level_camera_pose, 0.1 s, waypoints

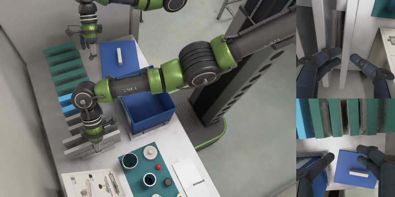R -175 775 595, -16 98 -7, -43 0 90, 42, tips 0 -30 146, 12 29 147, -12 29 147. L -129 849 241, -12 99 -6, 43 0 -90, 16, tips 0 17 145, 12 -16 147, -12 -16 147. Base. Camera 1823, 8 89 45, 100 -9 0
R456694399484598493457500590042t500500500i500500500m500500500 L468712310488599494543500410016t500500500i500500500m500500500 B500500500

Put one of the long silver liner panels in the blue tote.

R456694399484598493457499590043i500501500m500501500 L467712310487599494542500409012t500498500i500502500m500502500 B501500500
